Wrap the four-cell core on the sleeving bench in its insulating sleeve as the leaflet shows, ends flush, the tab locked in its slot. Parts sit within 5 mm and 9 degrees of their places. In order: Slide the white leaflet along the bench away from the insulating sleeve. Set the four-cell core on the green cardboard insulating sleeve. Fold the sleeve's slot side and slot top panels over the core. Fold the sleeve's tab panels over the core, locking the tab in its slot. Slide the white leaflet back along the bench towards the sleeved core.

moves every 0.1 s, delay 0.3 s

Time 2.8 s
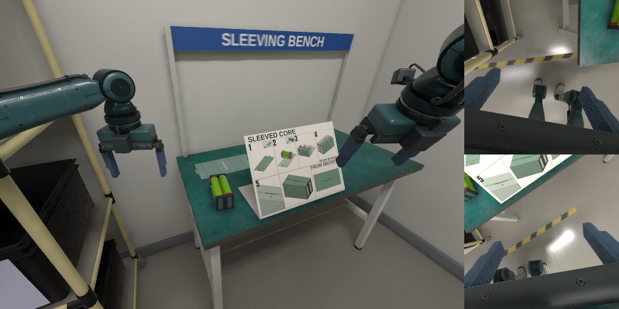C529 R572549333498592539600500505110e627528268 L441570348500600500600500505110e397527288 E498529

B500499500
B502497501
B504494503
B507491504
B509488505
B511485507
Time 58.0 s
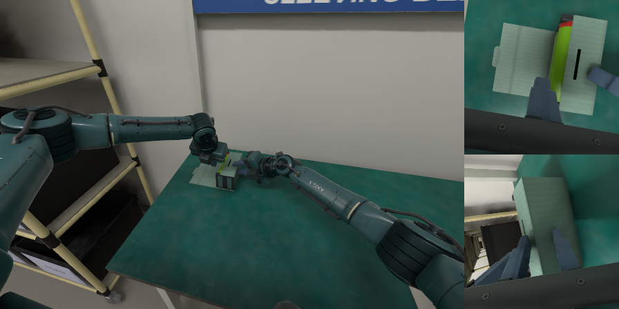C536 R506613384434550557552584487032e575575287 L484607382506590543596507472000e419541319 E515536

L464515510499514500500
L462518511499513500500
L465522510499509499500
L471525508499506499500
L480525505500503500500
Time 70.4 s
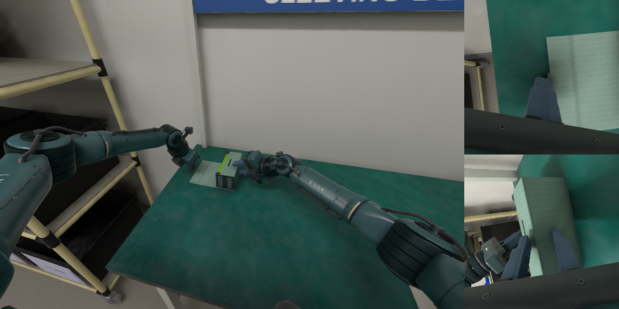C536 R506613384434550557552584487032e575575287 L460625399517591538585506448000e416551317 E515536

L504501499
L504503499
L503504499
L502505500
L501504500
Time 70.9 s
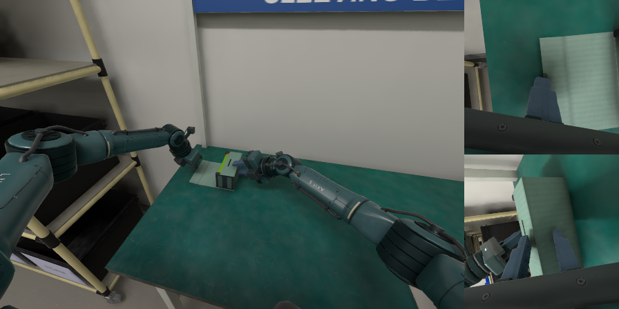C536 R506613384434550557552584487032e575575287 L462625399517591538585506448000e416551317 E515536

L501504500
hold
L499501500
L497496501
L494492501
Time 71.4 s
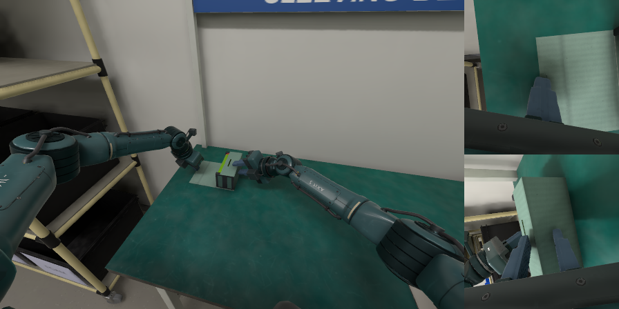C536 R506613385434550557552584487032e575575287 L463627398517591538585506448000e417552317 E515536

L488492501
L485497497
L485503485
L489506475e477495489
L496506478e484495492
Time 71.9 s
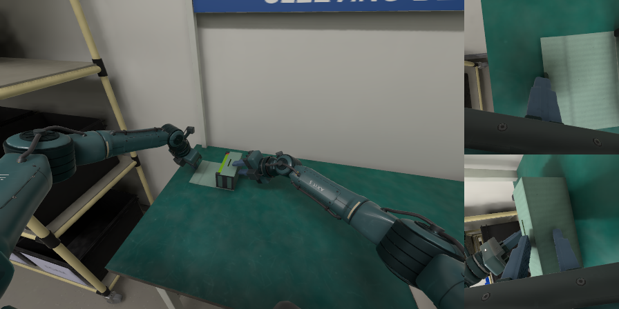C536 R506613384434550557552584487032e575575287 L460624398517591538585506448000e414550316 E515536

L502505487
L503503495
L500502498
hold
hold
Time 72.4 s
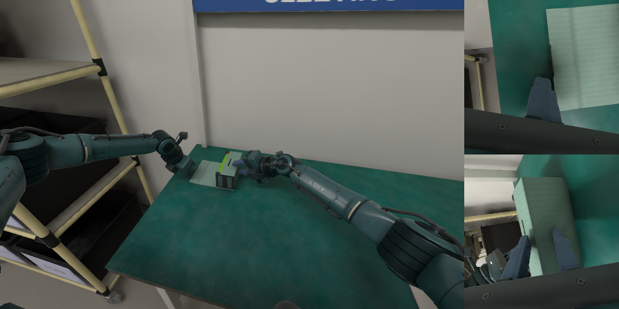C536 R506612384434550557552584487032e575575287 L457626390517591538585506448000e407549312 E515536

L502501500
L504502499
L506501499
L507501499
L505500499
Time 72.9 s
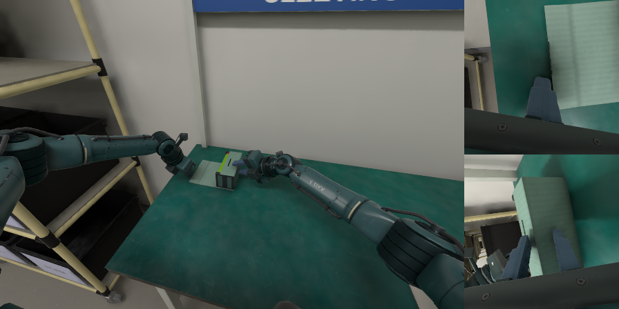C536 R506612384434550557552584487032e575575287 L457626389517591538585506448000e407549312 E515536

hold
L503499499
hold
L503498499
hold
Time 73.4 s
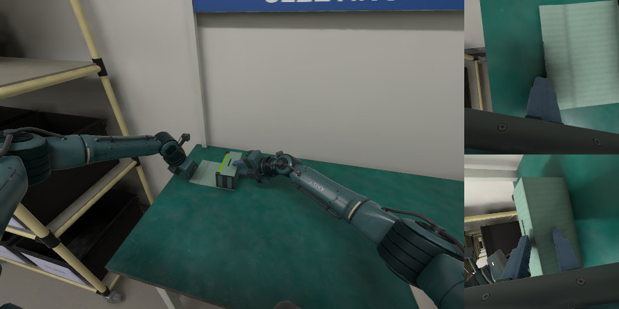C536 R506612384434550557552584487032e575575287 L459627389517591538585506448000e408549313 E515536

L503498499
L503498499
L503497499
hold
L503497499
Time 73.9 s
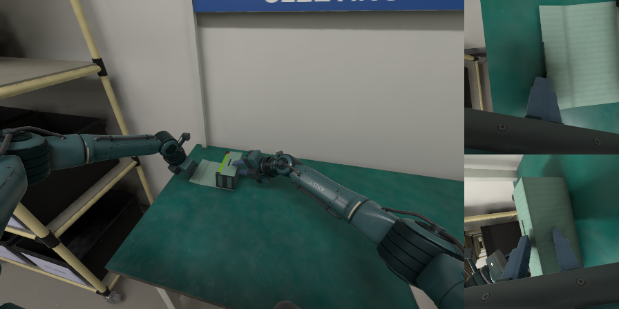C536 R506612384434550557552584487032e575575287 L459626389517591539585507448000e407548313 E515536

L503497499
L504497499
L504497499
L504496499
L504496499
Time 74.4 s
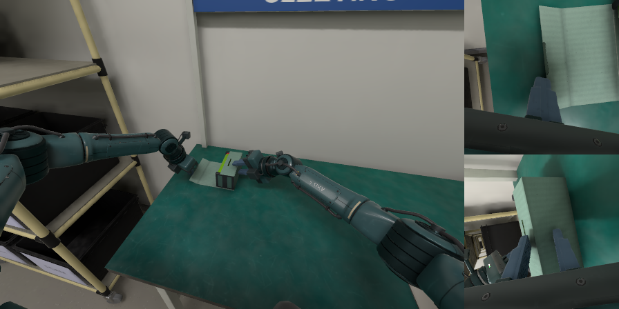C536 R506612384434550557552584487032e575575287 L460624389517591539585507448000e407548313 E515536

hold
hold
hold
L503500499500499499500
L503499499500497498500
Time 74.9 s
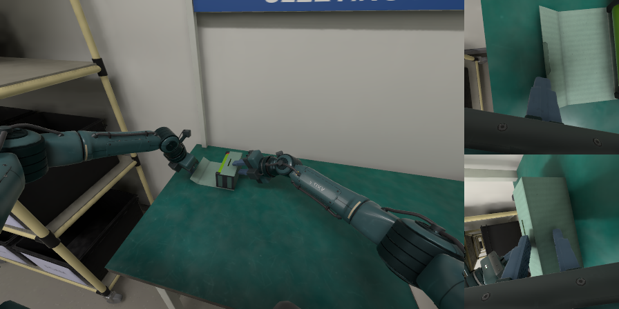C536 R506612384434550557552584487032e575575287 L460622389517591538585506448000e407547313 E515536

L504498499499496497500
L505497498499495497500
L506496498499493497500
L507497498499491495500
L505503498497491491500
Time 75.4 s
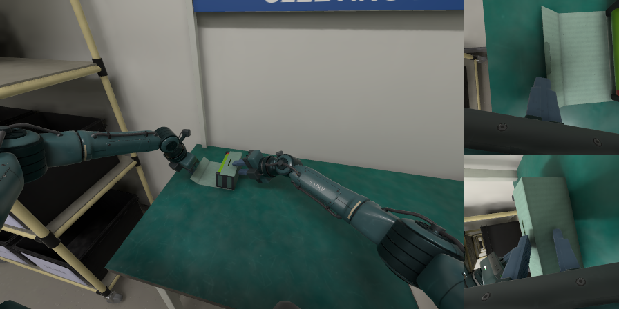C536 R506612384434550557552584487032e575575287 L461621388517590539588504452000e407547312 E515536

L503509498495492486500
L505513498494492483500
L509512497494493483500e497510497
L509505497494495484500
L505489499496497487500
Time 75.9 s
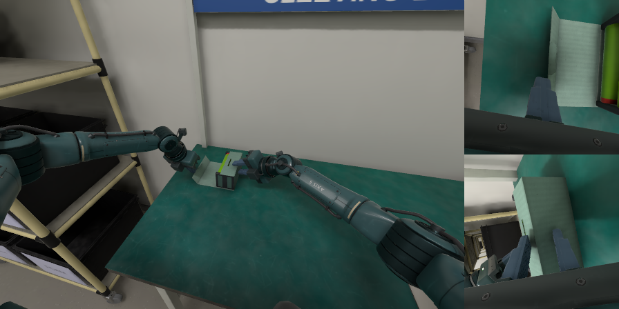C536 R506612385434550557552584487032e575575287 L462621388525589539593488466000e404549311 E515536

L505483498498499495500
L508481498501500503500
L511481498502500508500
L513483497503500511500
L516484496503500514500
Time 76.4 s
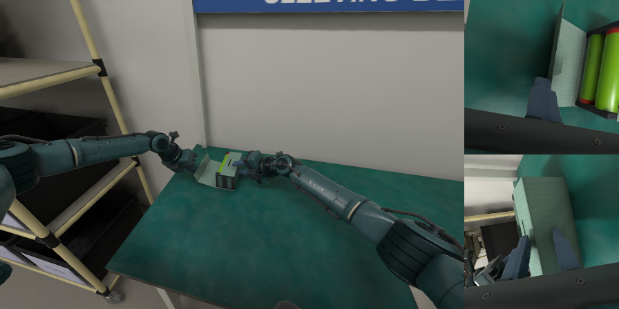C536 R506613384434550556552584487032e575575287 L466619386540585535591468473000e403549310 E515536

L517486496504500516500
L517488496504500516500e524482513
L517490496504500515500
L517492496503500512500
L516496496502500507500
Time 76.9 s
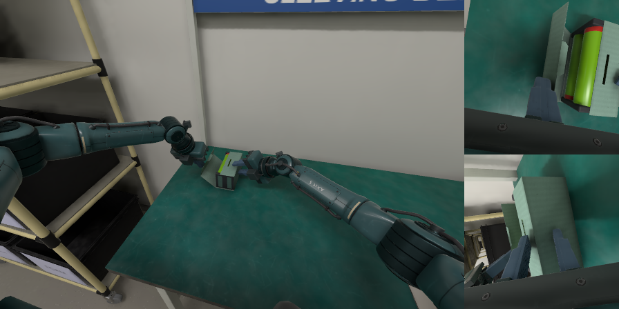C536 R506613384434550556552584487032e575575287 L474610385519590540596492472000e411541315 E515536

L515499497501500503500
L514500497500500501500
L509500498
hold
hold
